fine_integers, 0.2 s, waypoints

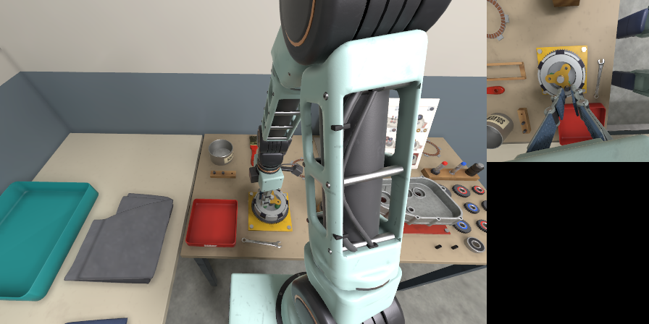R 355 76 123, 0 0 -100, -98 -22 0, 16. Base. Camera -4 137 753, 63 1 -77, 2 -100 0
35531,7557,12336,-24499,19632,-5,1625,0,0,0

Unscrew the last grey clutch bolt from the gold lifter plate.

35931,7565,12336,-18804,25141,-14,1625,-12,10,-4
